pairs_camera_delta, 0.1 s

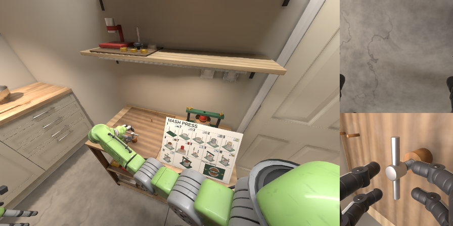R -274 142 770, 21 18 96, -24 96 -12, 35, tips 19 -26 147, 18 25 147, -18 26 146, -18 -26 146. L -639 412 457, -15 60 78, 97 26 -1, 126, tips 18 74 147, 18 -74 147, -18 -74 147, -18 74 147. Base. Head -20 39. Camera 1566, 0 -78 -63

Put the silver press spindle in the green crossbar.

R: position x=+4 y=+4 z=+19 rotation rx=+0.0 ry=+0.2 rz=+0.2 grip=+1 thumb thumb_x=+0 thumb_y=+0 thumb_z=+0 index index_x=+0 index_y=+0 index_z=+0 middle middle_x=+0 middle_y=+1 middle_z=+0 ring ring_x=+0 ring_y=+0 ring_z=+0 | L: position x=+0 y=+0 z=+0 | base forward=+0 left=+0 turn_left=+0.0 | head pan=-0.1 tilt=+0.0
